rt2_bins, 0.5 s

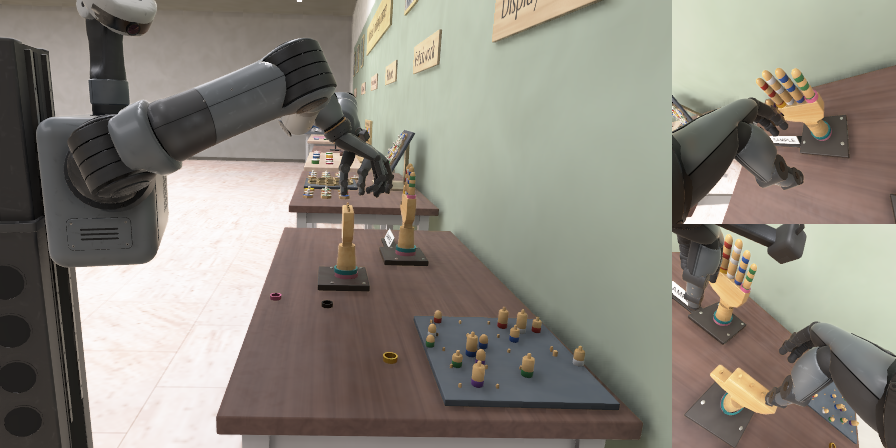R 562 110 974, 0 1 -100, 99 -14 -1, 61, tips 16 8 125, 27 87 127, 6 83 126, -14 61 114. L 659 296 942, 0 -1 -100, -93 -38 0, 67, tips 17 -4 123, 27 -88 124, 6 -88 125, -16 -88 121. Base. Camera 223 -974 1156, 24 94 -23, 97 -25 3

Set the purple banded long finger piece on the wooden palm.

0 128 128 128 128 128 128 0 128 121 127 129 135 126 128 138 127 128 125 104 128 128 128 128 128 128 75 128 128 128 128 128 128 128 128 128 128 128 128 128 128 128
